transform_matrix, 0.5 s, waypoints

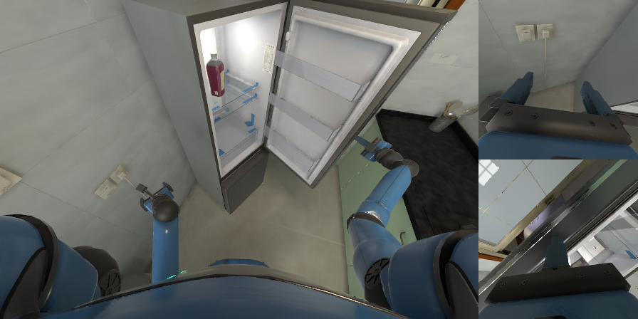R 669 -565 358, 94 26 -22, -32 42 -85, 0. L 396 378 273, 55 61 -57, 74 -67 0, 94. Base. Head 2 53. Camera 98 -3 915, 61 2 -79, 3 -100 0
right matrix: 0.130 -0.318 0.939 0.669 -0.867 0.422 0.263 -0.565 -0.480 -0.849 -0.221 0.358; gripper: 0.000
left matrix: 0.381 0.745 0.548 0.396 0.423 -0.667 0.613 0.378 0.822 -0.002 -0.570 0.273; gripper: 0.094
base: 0.000 0.000 0.000
head: 0.029 0.920

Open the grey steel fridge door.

right matrix: 0.149 -0.318 0.936 0.668 -0.860 0.425 0.282 -0.584 -0.487 -0.848 -0.211 0.354
left matrix: 0.384 0.745 0.545 0.400 0.426 -0.667 0.612 0.380 0.819 -0.003 -0.573 0.270
base: 0.000 0.000 0.005
